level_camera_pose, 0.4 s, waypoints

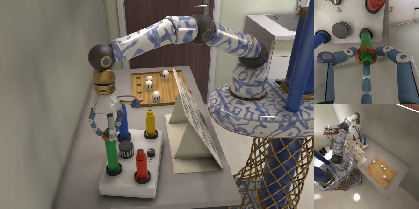R -169 533 727, -4 100 -2, -61 -4 -79, 43, tips 0 -29 146, 25 14 146, -25 15 146. Base. Camera 1552, -2 51 86, 100 3 0
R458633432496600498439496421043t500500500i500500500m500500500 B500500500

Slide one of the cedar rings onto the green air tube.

R458633432496600498439496421050t500495500i505503500m496502500
